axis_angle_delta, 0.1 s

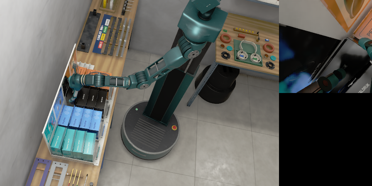R 427 -536 201, 10 -52 -85, -28 80 -53, 112, tips 0 35 135, 68 39 152, -69 40 152. Base. Camera 1097 6 1594, -52 -10 -85, -42 90 15

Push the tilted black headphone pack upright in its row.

position: 0.0 -0.1 0.2; rotation: -0.55 0.77 0.31 0.2; gripper: 9.7; thumb: 0.0 0.0 0.0; index: -0.6 -0.3 0.2; middle: 0.6 -0.3 0.1
base: 0.0 0.0 0.0
